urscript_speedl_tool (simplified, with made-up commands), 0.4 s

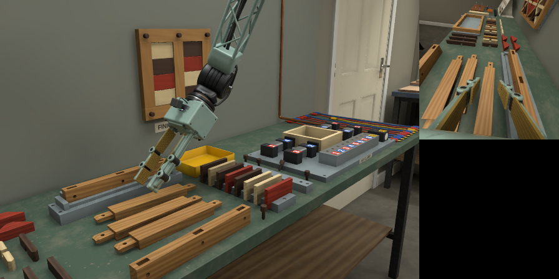R -170 355 867, -55 70 -45, -64 0 77, 56. Base. Camera 412, -1 28 96, 100 3 0

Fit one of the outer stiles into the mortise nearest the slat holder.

speedl(in_tool([-0.052, -0.006, 0.058, 0.00, 0.00, 0.00]), a=5)
rq_move(173)
set_base([0.000, 0.000, 0.000])
